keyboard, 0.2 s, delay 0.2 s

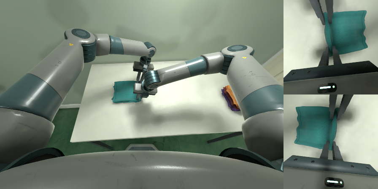R -17 616 371, -26 94 21, 97 25 6, 14. L -23 616 487, -23 95 -19, -97 -25 -6, 15. Base. Head 0 57. Camera 635, 0 84 54, 100 0 0

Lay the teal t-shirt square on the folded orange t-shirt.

R> x2 L> x7
